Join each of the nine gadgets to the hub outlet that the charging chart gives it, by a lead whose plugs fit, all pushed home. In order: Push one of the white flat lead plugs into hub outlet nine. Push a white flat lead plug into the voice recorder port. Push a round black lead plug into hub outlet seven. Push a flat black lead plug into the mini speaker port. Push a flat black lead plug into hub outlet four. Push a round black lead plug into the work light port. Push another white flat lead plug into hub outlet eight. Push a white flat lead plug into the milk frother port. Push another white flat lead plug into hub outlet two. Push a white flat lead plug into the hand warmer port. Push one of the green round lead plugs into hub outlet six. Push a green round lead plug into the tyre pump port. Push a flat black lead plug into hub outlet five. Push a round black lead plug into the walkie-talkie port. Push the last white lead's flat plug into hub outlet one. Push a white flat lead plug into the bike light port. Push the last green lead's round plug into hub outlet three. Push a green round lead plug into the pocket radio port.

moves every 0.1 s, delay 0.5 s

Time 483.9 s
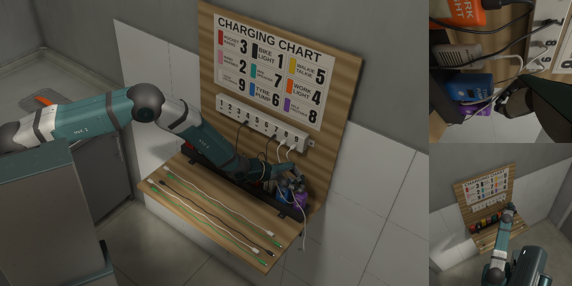C543 R567757473565566463565476572000t514549622i518559623m506544566e457661461

R499491498t501469506i499523507m500499509
R498488497t502474505
R496486495500500500500t502488501i499507501
R495483494500501500500t502496501i499501500
R494482493i498499500
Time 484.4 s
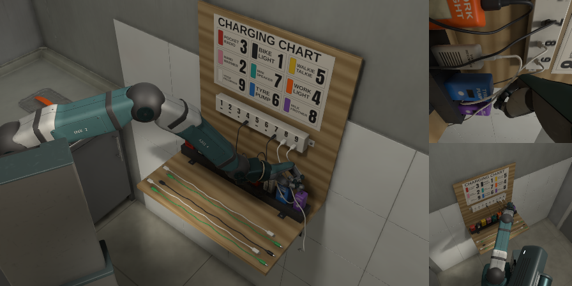C543 R567756473565566463565476572000t511556617i520547619m506545565e457660461

R495484494
R496488495499500500500t501501500
R498494497
Rt501501500i499499500
hold
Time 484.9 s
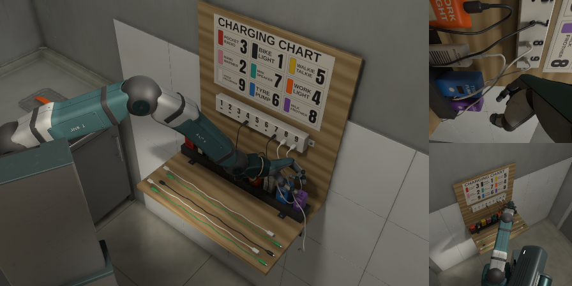C543 R565749471565566462565476572017t513525623i518570626m506544574e455654460

R500500500
hold
R496496495500501500500
R491491489
R483484482500502500500
R475481477501504500500
